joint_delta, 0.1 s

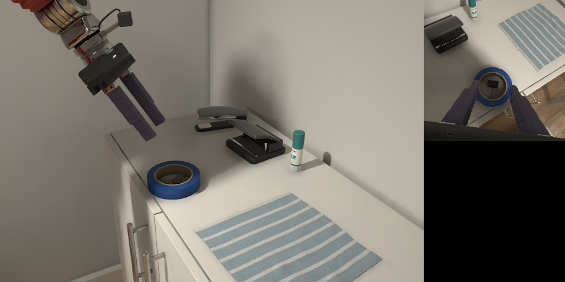R joints -22 21 110 -48 40 -86, 618 96 917, 45 -33 -83, -61 -79 -1, 56. Camera 374 -618 1288, 41 78 -48, 88 -47 0

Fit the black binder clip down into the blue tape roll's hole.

done
